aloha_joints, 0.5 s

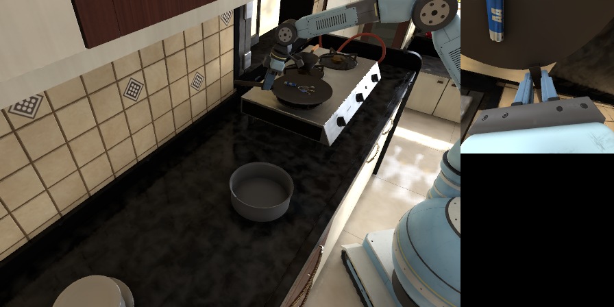R joints -61 36 -3 76 9 52 -25, 556 712 200, 6 28 -96, -98 18 0, 20. Camera -563 1051 825, 75 -13 -65, -17 -99 0
[-1.066, 0.636, -0.044, 1.329, 0.154, 0.909, -0.434, 0.21]

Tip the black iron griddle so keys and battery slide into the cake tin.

[-1.081, 0.660, 0.033, 1.270, 0.067, 1.100, -0.659, 0.19]
